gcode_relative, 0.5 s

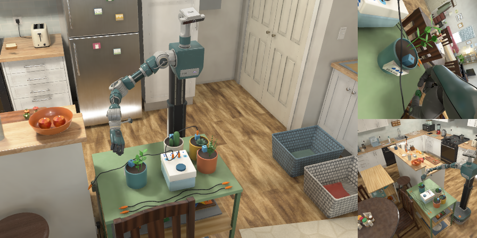R 524 -573 155, 8 -32 -94, 97 24 0, 12, tips 17 28 106, 18 66 107, 6 44 74, -10 40 66, -22 39 59. Base. Camera 2091 -749 1374, -80 28 -54, 32 95 2

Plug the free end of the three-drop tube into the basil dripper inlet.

G91 G1 X6.2 Y-52.9 Z-52.6 A-1.1 B-0.4 C-18.8 S12.3
